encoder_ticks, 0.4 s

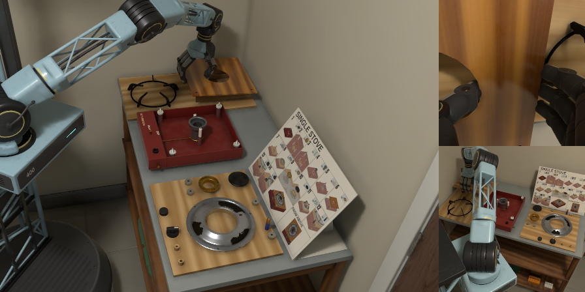R joints -56 65 31 57 -23 72 -135, 332 802 90, -14 -10 -99, -79 -59 17, 76, tips 0 -51 176, 30 47 178, 0 47 178, -30 48 178. Torso joints 482. Base. Camera 999 -851 1247, -23 72 -65, 93 37 8
1412,2783,2400,2696,1784,2871,507,76,0,-51,176,30,47,178,0,47,178,-30,48,178,482,0,0,2048

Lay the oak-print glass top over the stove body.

1420,2731,2395,2755,1778,2833,523,61,0,-11,165,30,24,175,0,24,175,-30,24,175,480,0,0,2048
